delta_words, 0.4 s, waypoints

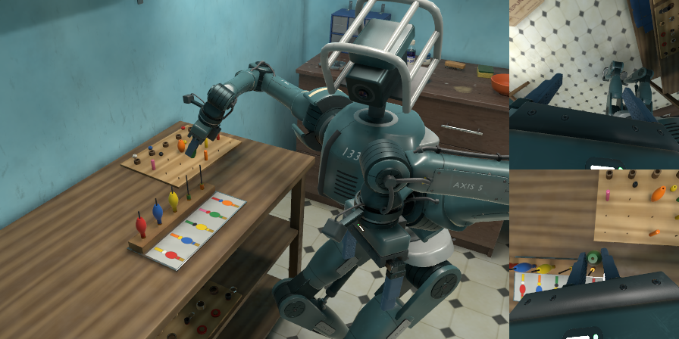R -199 669 1192, -48 86 15, 30 -1 95, 27. L 175 540 536, 0 100 0, -33 0 94, 110. Base. Camera 822, -1 53 85, 100 2 0

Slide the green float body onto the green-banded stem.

R right 14 up 9 near 89 ccw 4 close 26 L right 0 tipaway 0 B500500500
